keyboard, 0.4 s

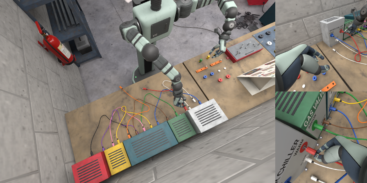R 262 951 232, 76 58 -30, -65 69 -31, 0, tips 12 29 105, 13 47 106, 5 36 62, -8 33 55. L 483 841 584, -55 81 -20, -33 1 94, 12, tips 12 -22 104, 13 -57 105, 6 -36 62, -8 -34 55. Base. Camera 1092, -7 93 35, 100 8 0

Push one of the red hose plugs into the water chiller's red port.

R> d5 r4 s10 x1 thumb 2 23 -10 index 5 -24 -12 middle 0 0 -4 ring 0 0 -3 L> w1
